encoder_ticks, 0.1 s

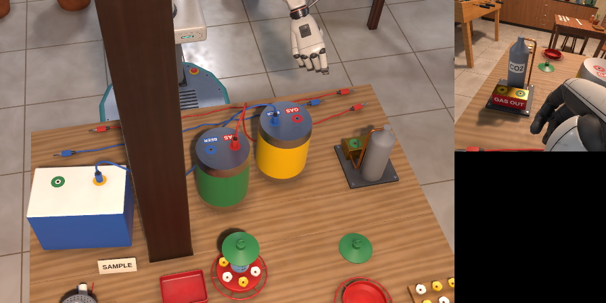R joints -53 24 100 -61 33 103, 539 537 196, 7 41 -91, 99 -16 0, 18, tips 25 39 154, 24 94 156, 9 61 105, -14 57 94, -30 55 84. Torso joints 459. Base. Camera 1863 -83 1563, -59 13 -79, 19 98 1
1445,2317,3181,1356,2424,3220,18,25,39,154,24,94,156,9,61,105,-14,57,94,-30,55,84,459,0,0,2048

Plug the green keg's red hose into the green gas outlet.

1446,2317,3180,1360,2426,3214,18,25,39,154,24,94,156,8,62,105,-14,57,95,-30,55,84,459,23,43,2048
